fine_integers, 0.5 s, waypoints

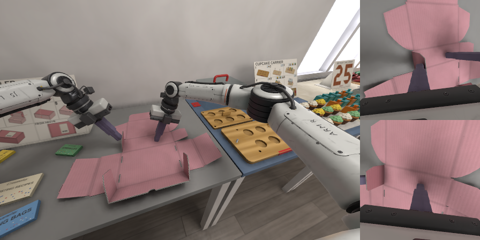R 586 -40 17, 1 38 -93, -3 -93 -38, 0. L 590 121 71, -1 -37 -93, -2 -93 37, 0. Base. Camera 152 -26 439, 77 -24 -60, -29 -96 0
58566,-4032,1675,-27542,380,-74,0,58967,12087,7100,27625,-320,-59,0,0,0,0

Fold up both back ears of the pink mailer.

58570,-4022,1033,-27583,380,-33,0,58890,7019,3178,27585,-308,-74,0,-2,-1,-2
